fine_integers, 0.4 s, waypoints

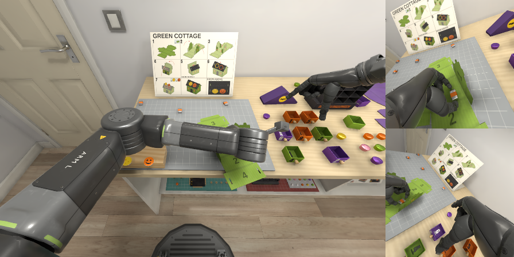R 473 -366 181, -7 13 -99, 87 49 0, 72, tips 15 -12 123, 15 106 124, 6 44 75, -10 40 66, -21 39 60. L 420 -164 32, 9 -26 -96, -94 -33 0, 23, tips 15 -19 124, 15 -70 125, 6 -44 67, -10 -42 59, -21 -40 53. Base. Head 0 45. Camera 109 -4 493, 65 0 -76, 0 -100 0
47329,-36567,18110,-15148,-26060,-1120,7216,1491,-1247,12269,1513,10553,12374,627,4384,7469,-1010,4017,6608,-2146,3940,5955,42041,-16418,3178,24203,-17111,3377,2262,1499,-1921,12405,1530,-6979,12546,635,-4386,6669,-984,-4186,5911,-2118,-4044,5349,0,0,0,-6,7871

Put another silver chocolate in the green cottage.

47319,-36560,18125,-15150,-26064,-1121,7197,1493,-1258,12351,1507,10565,12377,627,4385,7479,-1045,4019,6606,-2098,3970,5932,44584,-10844,10352,23619,-18238,2850,1929,1501,-2272,12411,1533,-7107,12543,635,-4385,7284,-982,-4068,6428,-2148,-3989,5702,1,8,2,10,7865
